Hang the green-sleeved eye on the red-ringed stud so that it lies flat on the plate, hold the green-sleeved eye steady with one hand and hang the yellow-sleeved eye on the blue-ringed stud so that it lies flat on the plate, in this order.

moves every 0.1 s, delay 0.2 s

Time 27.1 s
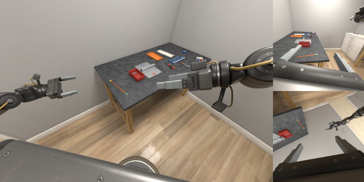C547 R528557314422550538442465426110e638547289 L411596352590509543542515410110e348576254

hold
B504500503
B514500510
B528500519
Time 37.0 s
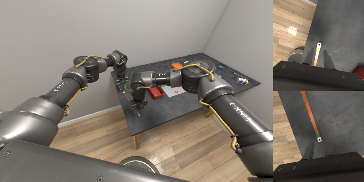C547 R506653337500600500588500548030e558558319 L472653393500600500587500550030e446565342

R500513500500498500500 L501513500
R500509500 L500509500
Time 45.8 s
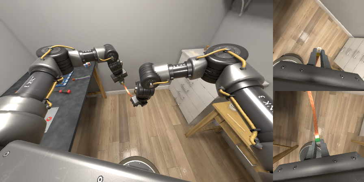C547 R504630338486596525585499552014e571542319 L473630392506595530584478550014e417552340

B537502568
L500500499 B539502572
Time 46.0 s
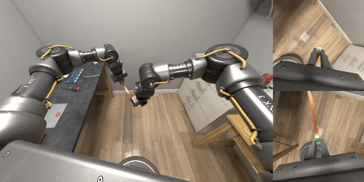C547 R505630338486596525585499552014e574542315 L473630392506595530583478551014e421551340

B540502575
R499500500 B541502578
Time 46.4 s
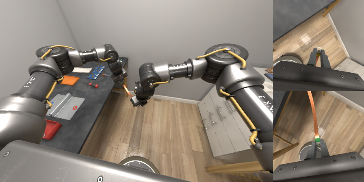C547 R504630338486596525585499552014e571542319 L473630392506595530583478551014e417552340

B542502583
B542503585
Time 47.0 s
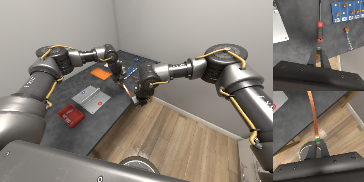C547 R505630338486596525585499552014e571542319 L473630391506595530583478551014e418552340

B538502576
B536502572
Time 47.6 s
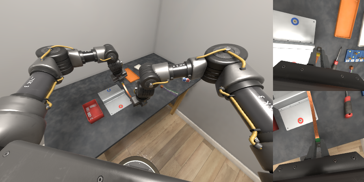C548 R505630338486596525585499552014e573542315 L473630391507595530583478551014e420551340

B527502554
R501499499 B524501549
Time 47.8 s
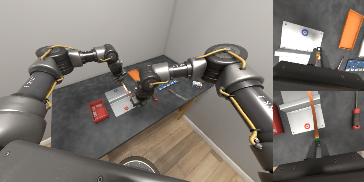C547 R505630338486596525585499552014e571542319 L473630391507595530583478551014e418551340

B521501542
L501499499 B519501539
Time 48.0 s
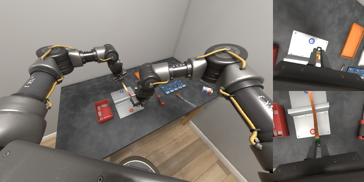C548 R505630338486596525585499552014e571542319 L473630391507595530583478551014e418551340

B517501535
B514501528
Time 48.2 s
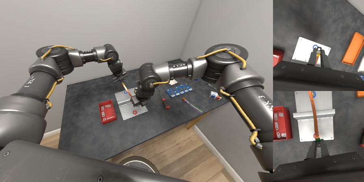C547 R505630338486596525585499552014e571542319 L473630392506595530583478551014e418552340

B511501522
L501499500 B507501516
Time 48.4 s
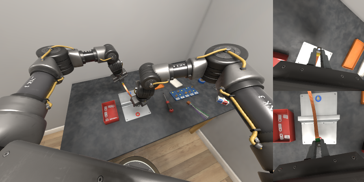C548 R505630338486596525585499552014e572542317 L473630391507595530583478551014e419552340

R502499499 L502498499 B504501511
hold
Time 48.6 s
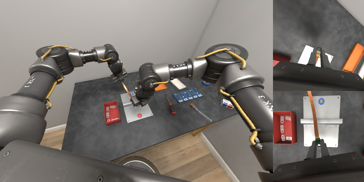C548 R505630338486596525585499552014e571542318 L473630392507595530583478551014e418552340

L501499499500501500500
hold
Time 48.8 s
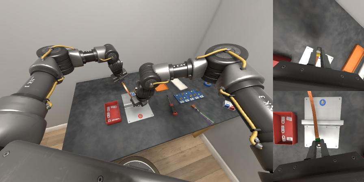C547 R505630338486596525585499552014e572542319 L473630392507595530583478551014e418551340

hold
R501500498499501500500 L503500500499501500500 B500500500
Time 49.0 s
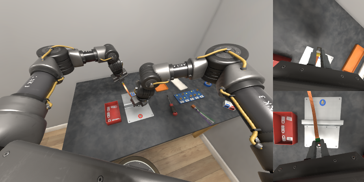C547 R505630338486596525585499552014e571542319 L473630392507595530584478550014e418551340

R502500496498503499500 L507500499498503501500
R505500492497505498500 L515500497496505501500
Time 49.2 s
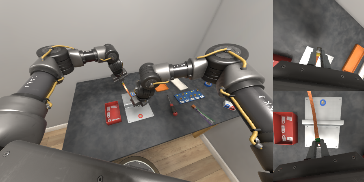C547 R505630338486596525586499552014e572542319 L474630392507595530584478550014e419551340

R507500489495507497500 L521500496494508502500
R507503487493509497500 L526502494491510502500e534491504
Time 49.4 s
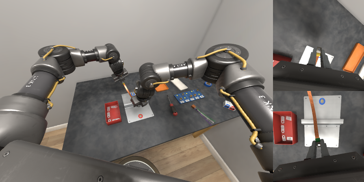C547 R506630337488597523587499549014e571542319 L476630391507596527586480547014e422551341

R508506488492510497500 L529506493490511503500e543486504
R507512491492510497500 L530511491490511504500e547489502
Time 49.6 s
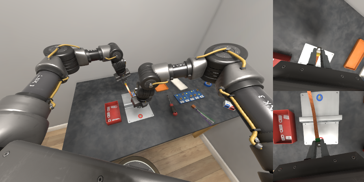C547 R507630334492598519590499543014e570542319 L481630390508598521589484542014e428549342

R506516494492509497500 L529515489491510504500
R503524497492507498500 L522524487491507504500
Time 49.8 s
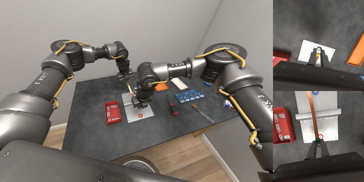C547 R509632332495599515593500537014e569543319 L487632389506599513593489536014e438547342

R501525503493505498500 L515526488492505504500
R499528506495503498500 L508528490494503503500
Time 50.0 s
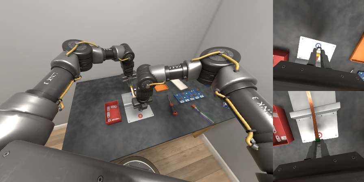C547 R509636332497600509595500532014e568547320 L492636386504600506595494531014e446549342

R498527506496501499500 L504527492496501502500
R499524504 L501523495497500501500
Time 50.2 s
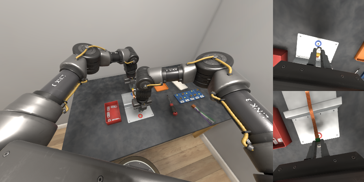C547 R510642333499600505596500530014e566551319 L494642384502600502596498529014e452553342

R499519502e494510501 L500519497
R500513501e497506500 L501513499
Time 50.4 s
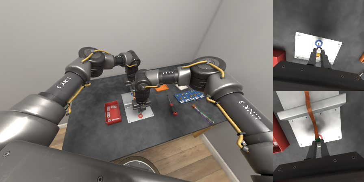C547 R509647334499600502596500530014e565555320 L495647383501600499596499529014e455556341

R500508500 L501508500
L499504500
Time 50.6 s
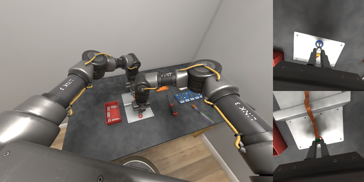C547 R509651334499600503596500530014e564557319 L495651383501600499596500529014e456559341

R500501500 L499501500
hold
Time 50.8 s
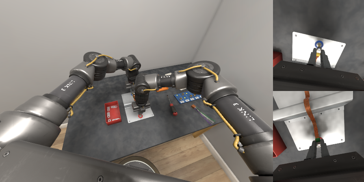C547 R509652334499600503596500530014e564557319 L495651383501600499596500529014e456559341

L500500500
hold
hold
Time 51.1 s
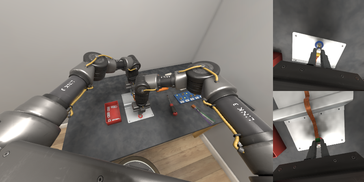C547 R509652334499600503596500530014e564557320 L495652383501600499596499529014e456559341

hold
R500502500
R500503500500499499500
R500505500
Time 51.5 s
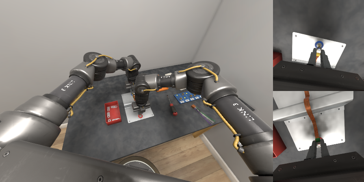C547 R509652334499600503596500530014e564558319 L495652383501600499596500529014e456559341

R500505500499499500500
R500505500
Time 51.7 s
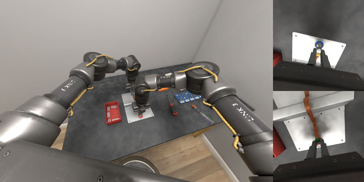C547 R509653334500600503595500530014e563558319 L495652383501600499596500529014e456559341

R500505500500500500500
R500505499
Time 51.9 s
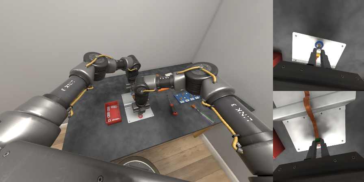C547 R509654334499600502595500531014e563559319 L495652383501600499596500529014e456559341

R500505499
R500505500
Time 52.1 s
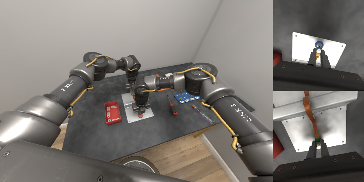C547 R509655334500600502595500531014e563560319 L495652383501600499596500529014e456559341

R500506500
R500506500
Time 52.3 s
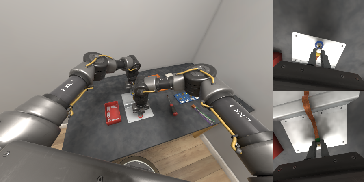C547 R509656334500600502595500531014e563561319 L495652383501600499596500529014e456559341

R500505500
R500504500
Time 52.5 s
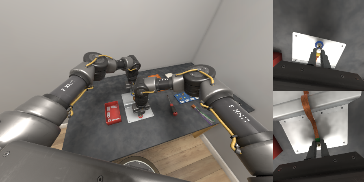C547 R509657334500600502595500531014e562562319 L495652383501600499596500529014e456559341

R500504500
hold
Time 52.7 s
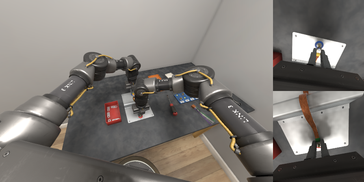C547 R509658334500600502595500531014e562562319 L495652383501600499596500529014e456559341

hold
R500502499500500500510
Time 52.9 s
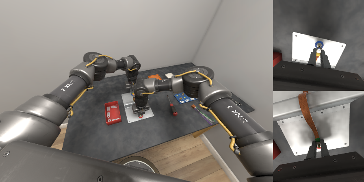C547 R509659334499600502595500531014e562563319 L495651383501600499596500529014e456559341

R500502499500500500509
hold
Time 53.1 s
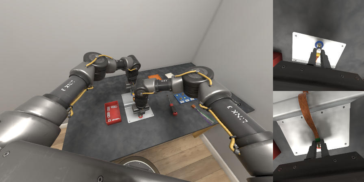C547 R509659334499600502595500531014e562563319 L495652383501600499596500529014e456559341

hold
hold
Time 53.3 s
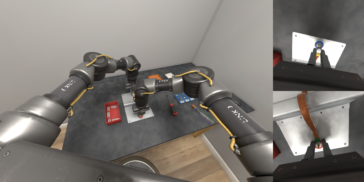C547 R509659334499600502595500531024e562563319 L495652383501600499596500529014e456559341

hold
L500500500
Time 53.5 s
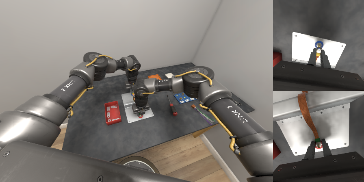C547 R509659334500600502595500531023e562563319 L495652383501600499596500529014e456559341

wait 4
R499502499500500500477 L500501500
hold
L500502501
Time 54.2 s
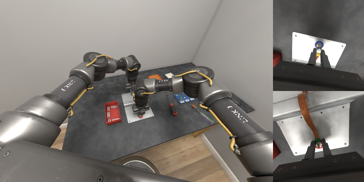C547 R509659334499600502595500531022e562563319 L495652383501600499596500529014e456560341

L499502501
L500503501
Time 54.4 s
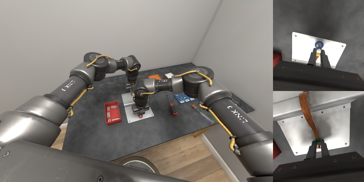C547 R509659334500600503595500531014e562563319 L495652383501600499596499529014e456560341

hold
hold
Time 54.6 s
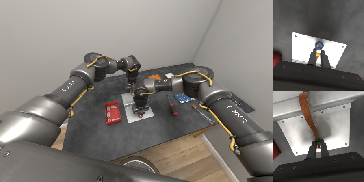C547 R509659334499600502595500531014e562563319 L495653383501600499596500529014e456560341

L500500500
hold
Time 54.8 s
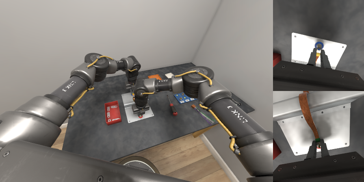C547 R509659334499600502595500531014e562563319 L495653383501600499596500529014e457560341

hold
L500501501499500500500
L500502501
L500504501
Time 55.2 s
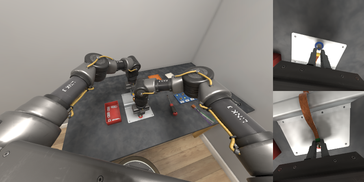C547 R509659334499600502595500531014e562563319 L495653383501600499596500529014e457561341

L501505500
L501505500
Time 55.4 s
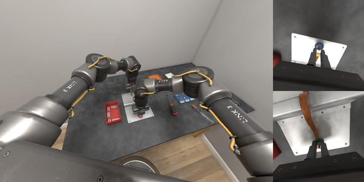C547 R509659334499600502595500531014e562563319 L494654383501600498596500529014e458561341

L500505500
L500506500
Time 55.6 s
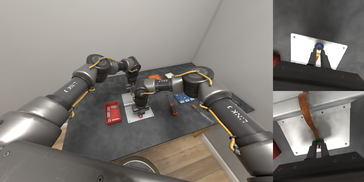C547 R509659334499600502595500531014e562563319 L495655384501600498596500529014e458562341

L500506500
L500506500
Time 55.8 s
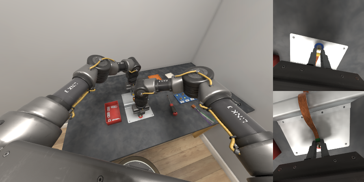C547 R509659334499600502595500531014e562563319 L495656384501600498596500529014e458563341

L500505500
L500505500
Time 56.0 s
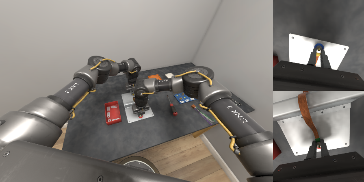C547 R509659334499600502595500531014e562563319 L495657383501600498596500529014e459564340

L500505500
L500504500
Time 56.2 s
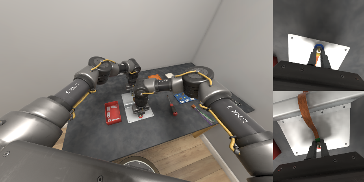C547 R509659334499600502595500531014e562563319 L495658383501600498596500529014e459565340

R500500500 L500500500
hold
